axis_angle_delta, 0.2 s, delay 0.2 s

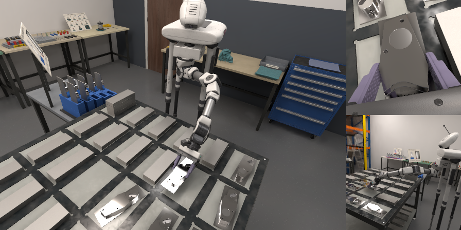R 997 219 63, 67 -20 -71, -31 -95 -3, 68. Base. Camera 1590 329 820, -78 -23 -58, -32 94 6

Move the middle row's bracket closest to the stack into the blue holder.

position: -4.3 -7.0 3.0; rotation: 0.62 -0.02 -0.79 14.8; gripper: 5.8
base: 0.0 0.0 0.0
